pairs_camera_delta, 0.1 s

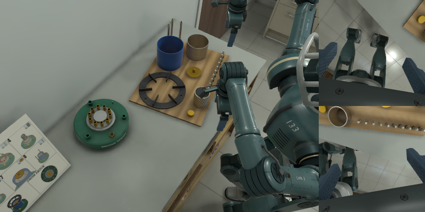R 293 -303 1180, -2 59 81, 6 -81 59, 110. L 208 26 975, -2 59 81, 6 -81 59, 110. Base. Camera 1127, 2 -59 -81

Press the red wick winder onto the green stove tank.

R: position x=+0 y=+0 z=+0 | L: position x=+0 y=+0 z=+0 | base forward=+1 left=-3 turn_left=+0.2
